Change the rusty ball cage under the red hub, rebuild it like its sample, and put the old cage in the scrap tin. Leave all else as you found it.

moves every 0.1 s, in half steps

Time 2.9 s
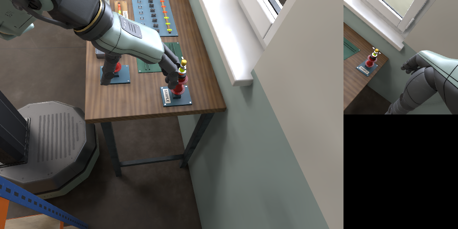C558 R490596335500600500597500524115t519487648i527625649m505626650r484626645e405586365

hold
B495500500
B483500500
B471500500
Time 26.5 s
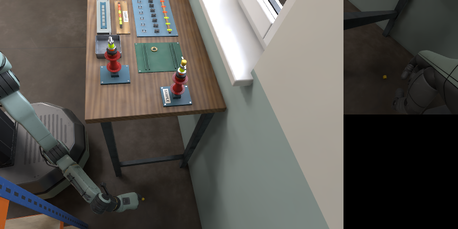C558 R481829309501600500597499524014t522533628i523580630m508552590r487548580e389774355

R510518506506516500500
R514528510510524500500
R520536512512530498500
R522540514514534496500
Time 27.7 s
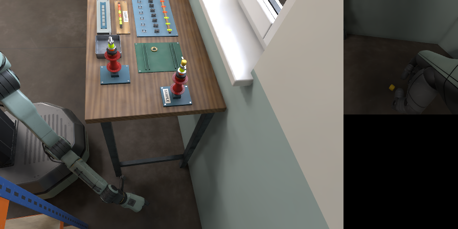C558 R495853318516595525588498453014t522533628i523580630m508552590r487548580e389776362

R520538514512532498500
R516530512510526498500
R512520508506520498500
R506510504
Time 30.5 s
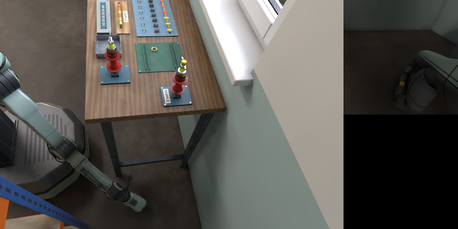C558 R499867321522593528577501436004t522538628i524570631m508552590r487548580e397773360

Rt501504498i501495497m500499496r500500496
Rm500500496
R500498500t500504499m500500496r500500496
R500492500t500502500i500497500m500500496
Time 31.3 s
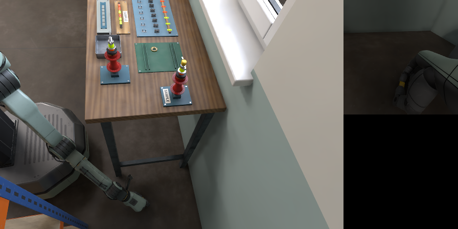C558 R499864321522593528577501436003t522539628i524569631m508552581r487549572e395774362

R502480500
R500490500
hold
hold
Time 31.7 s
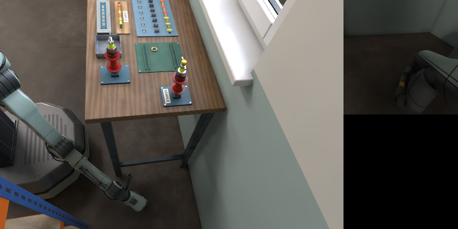C558 R499861321522593528577501436004t522539628i524569631m508553580r487550572e393775363

R496480494
R492456488
R486434482496492500500
R482422482492480502500i501497498
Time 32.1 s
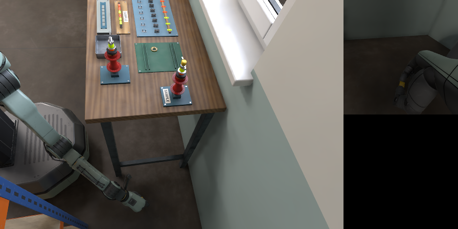C558 R497852318522594527578500438004t522539628i524569631m508553580r487550572e389777364

R482426484490472502500t501503499i501496498r500501499
R482440488488468504500t501504498m500500498r500501498
R480448490488466504500t501505498i501496498m500501497r500501497
R482446490488464504500i500495498
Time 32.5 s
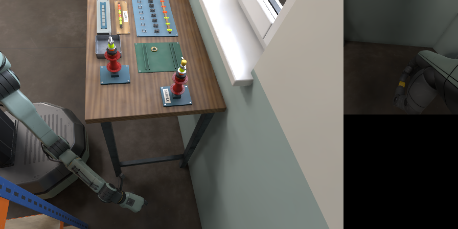C558 R493838315514596522590497457003t522539628i525569630m508553578r487551570e387777363

R482446490488464504500t500505498m500501498r500501498
R480446490488464504500t500506498i501494497
R480446492488464502500
R482444490488466502500
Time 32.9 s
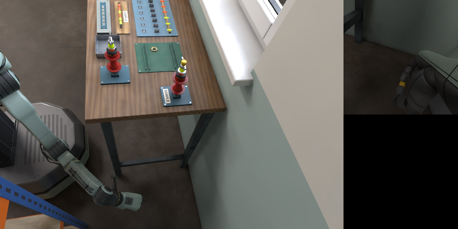C558 R488827313507599515598496483003t522539628i524568630m508554576r487552568e387776360

R482444490486466504500
R480446490486464504500
R480448490488464504500
R482448490488466504500
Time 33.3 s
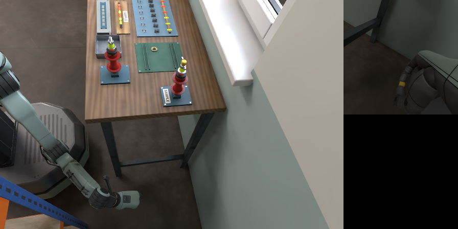C558 R483815311502600506600498509003t522539628i525568630m508554576r487552568e389774356

R486458494490474504500
R490470496494482504500
R494484496498490502500i501495498m500500499
Rt501503499i500497499m500499500
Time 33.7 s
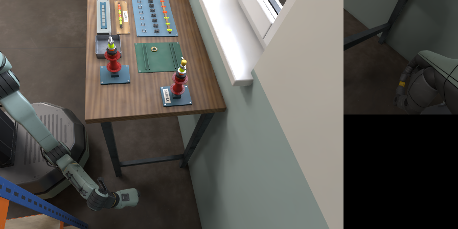C558 R480808309500600500597500524003t522539628i525568630m508554576r487552568e391773353

Rm500499502r500499502
Rm500499503r500499503
Rm500500503
R500496500m500500502
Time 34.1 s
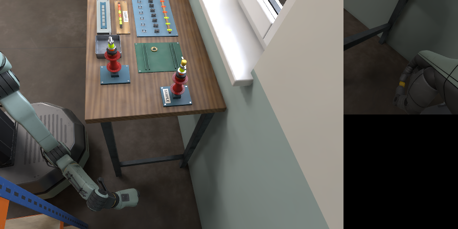C558 R480808309499600500597500524003t522539628i524569631m508553579r487551570e391772353

R500490500e502490500
R500484500e500482500
R502478500e500476500
R500472500e500472500
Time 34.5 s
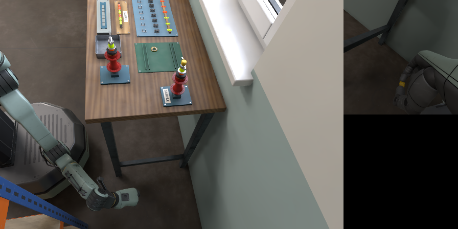C558 R480804309499600500597500524003t522539628i524569631m508553580r487551571e391769353

R500466500t501503499m500500501r500499501e500464500
R500460500e500458500
R500456500e500456500
R500450500e502456500
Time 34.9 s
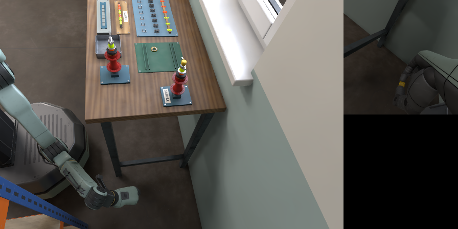C558 R481796309499600500597500524003t522539629i524569631m508553580r487550571e391760353

R500446500e502456498
R500450500e502458498
R500456500e502460500
R500464500e500460500
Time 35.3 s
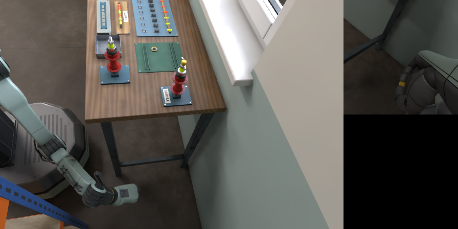C558 R480785309499600500597500524003t522539629i524569631m508553580r487550571e392751353

R500460500e500458500
R500456500e500458500
R500458500e500458500
R500460500e500458500
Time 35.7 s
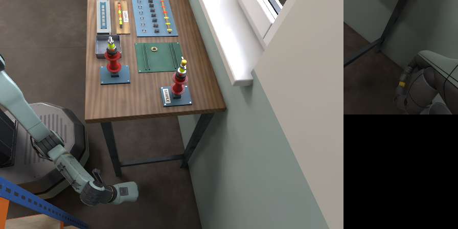C558 R480776309500600500597500524003t522539629i524569631m508553580r487550571e392742353

R500458500e500458500
R500458500e500458500
R500458500e502458500
R500458500e500458500
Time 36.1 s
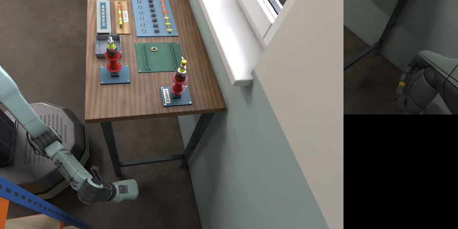C558 R480767309499600500597500524003t522539629i524569631m508553580r487550571e392733353

R500460500e500458500
R500458500e500458500
R500458500e500458500
R500460500e500458500
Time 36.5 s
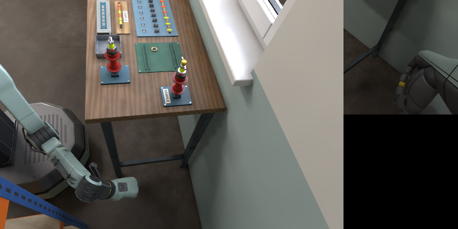C558 R480757309499600500597500524003t522539629i524569631m508553580r487550571e392723353

R500458500e500458500
R500458500e500458500
R500456500e502458500
R500458500e500458500
